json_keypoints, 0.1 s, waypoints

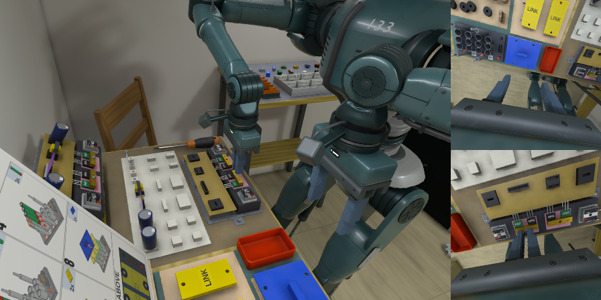R 345 -22 80, -1 0 -100, 0 -100 0, 8. L 329 274 216, 0 0 -100, 0 -100 0, 62. Base. Camera 609 520 534, -32 -76 -56, -94 35 6
{"right": {"points": [346.2, -21.6, 199.8, 344.8, -7.6, 79.8, 344.8, -35.7, 79.8]}, "left": {"points": [329.6, 274.3, 336.0, 329.6, 233.2, 216.0, 329.2, 315.5, 216.0]}, "base": [0.0, 0.0, 0.000]}

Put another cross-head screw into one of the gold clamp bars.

{"right": {"points": [344.7, -20.9, 195.1, 344.1, -8.0, 75.0, 344.0, -35.2, 75.2]}, "left": {"points": [328.9, 273.3, 335.9, 329.7, 232.2, 215.9, 328.7, 314.5, 215.9]}, "base": [-0.2, -0.1, 0.000]}
